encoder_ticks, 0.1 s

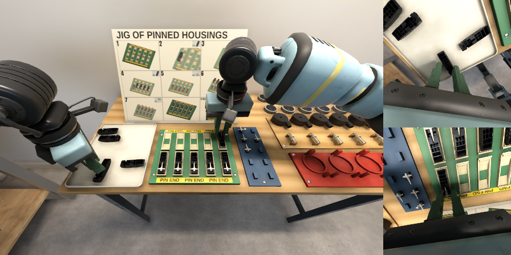R joints 130 27 -85 100 94 -96 -108, 516 -94 42, 0 0 -100, -1 100 0, 19. L joints 139 61 -93 133 -80 92 27, 396 245 43, 0 0 -100, -71 -71 0, 25. Torso joints 263. Base. Head 0 48. Camera 236 0 356, 67 0 -74, 0 -100 0
3522,2355,1081,3181,3121,953,821,19,3627,2739,995,3558,1143,3095,2357,25,263,0,0,2048,2049,2589

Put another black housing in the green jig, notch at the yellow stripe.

3522,2355,1081,3181,3121,953,821,16,3644,2738,977,3558,1147,3088,2589,25,262,0,0,2048,2048,2589
